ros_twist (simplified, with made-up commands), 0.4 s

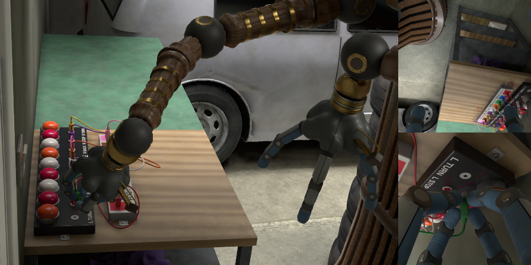R 833 36 97, 35 -47 -81, 91 -2 41, 17, tips 0 -18 179, 18 0 179, 1 19 179, -19 -1 179. L 395 368 322, 5 -20 -98, 53 83 -15, 195, tips 0 110 179, 110 0 179, 0 -110 179, -110 0 179. Base. Camera 892 1336 885, -23 -88 -42, -97 21 10

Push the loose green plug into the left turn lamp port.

right_twist: {linear: {x: 0.014, y: 0.000, z: -0.065}, angular: {x: -0.13, y: -0.10, z: -0.31}}
right_gripper: {position: 0.002}
right_thumb: {thumb_x: 0.000, thumb_y: 0.000, thumb_z: 0.000}
right_index: {index_x: 0.000, index_y: 0.000, index_z: 0.000}
right_middle: {middle_x: 0.000, middle_y: -0.002, middle_z: 0.000}
right_ring: {ring_x: 0.002, ring_y: 0.002, ring_z: -0.001}
left_twist: {linear: {x: 0.000, y: 0.001, z: 0.000}, angular: {x: 0.00, y: 0.00, z: 0.00}}
left_gripper: {position: 0.195}
left_thumb: {thumb_x: 0.000, thumb_y: 0.000, thumb_z: 0.000}
left_index: {index_x: 0.000, index_y: 0.000, index_z: 0.000}
left_middle: {middle_x: 0.000, middle_y: 0.000, middle_z: 0.000}
left_ring: {ring_x: 0.000, ring_y: 0.000, ring_z: 0.000}
cmd_vel: {linear: {x: 0.000, y: 0.000}, angular: {z: 0.000}}
